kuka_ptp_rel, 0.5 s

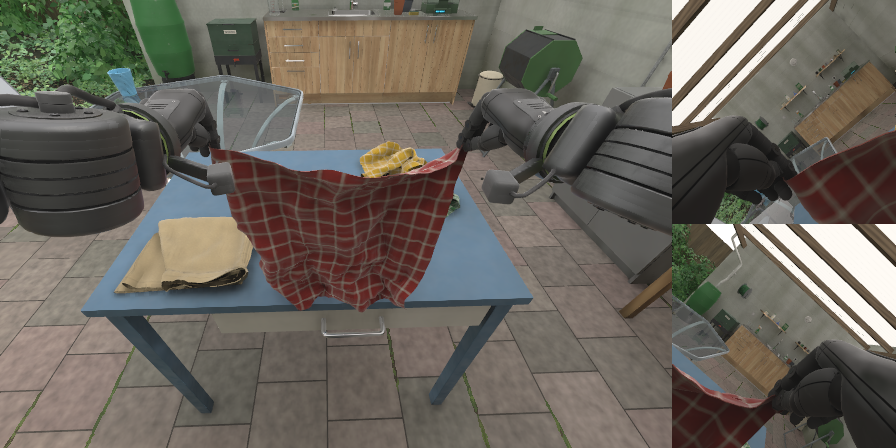R joints 89 63 -59 141 43 -81 68, 481 -169 1178, 62 8 -78, 78 10 62, 0, tips 12 41 104, 19 45 106, 3 42 107, -11 39 102, -23 40 92. L joints 144 53 -118 140 45 -75 97, 484 160 1177, 62 2 -79, -79 -2 -62, 0, tips 10 -57 96, 17 -35 102, 5 -29 100, -11 -38 102, -23 -40 92. Torso joints 679. Base. Head 0 42. Camera 136 0 1356, 74 0 -67, 0 -100 0

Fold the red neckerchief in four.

R: PTP_REL {A1 0.29, A2 0.12, A3 -0.33, A4 0.09, A5 0.01, A6 0.09, A7 0.17}
L: PTP_REL {A1 0.01, A2 0.03, A3 0.00, A4 0.09, A5 -0.03, A6 -0.05, A7 0.04}
L: GRIP(0.4)
